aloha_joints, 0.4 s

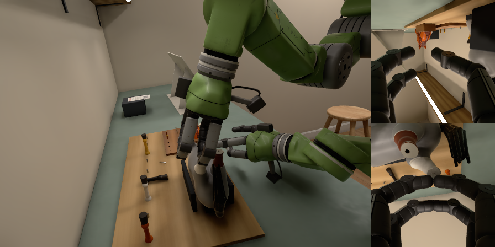R joints -18 21 43 59 118 133 73, 642 -67 154, 34 -11 -93, 32 95 0, 0, tips 19 -7 130, 18 8 130, -18 5 129, -18 -5 129. L joints -29 9 -7 97 78 -55 -144, 488 -213 80, 32 -92 -21, 95 32 6, 21, tips 18 4 145, 18 -33 147, -18 -33 146, -18 109 123. Torso joints 687. Base. Camera 733 260 359, -24 -89 -38, -94 31 -12
[-0.502, 0.149, -0.114, 1.695, 1.358, -0.954, -2.508, 0.17, 0.018, 0.004, 0.145, 0.018, -0.033, 0.147, -0.018, -0.033, 0.146, -0.018, 0.109, 0.123, -0.318, 0.365, 0.746, 1.028, 2.065, 2.321, 1.271, 0.00, 0.019, -0.007, 0.130, 0.018, 0.008, 0.130, -0.018, 0.005, 0.129, -0.018, -0.005, 0.129, 0.687, 0.000, 0.000, 0.000]

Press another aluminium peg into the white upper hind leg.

[-0.494, 0.160, -0.126, 1.660, 1.399, -0.970, -2.470, 0.17, 0.018, 0.005, 0.145, 0.018, -0.033, 0.147, -0.018, -0.033, 0.147, -0.018, 0.107, 0.124, -0.316, 0.364, 0.721, 1.035, 2.087, 2.292, 1.291, 0.00, 0.019, 0.012, 0.114, 0.018, -0.022, 0.105, -0.018, -0.021, 0.106, -0.018, 0.022, 0.106, 0.686, 0.000, 0.000, 0.000]
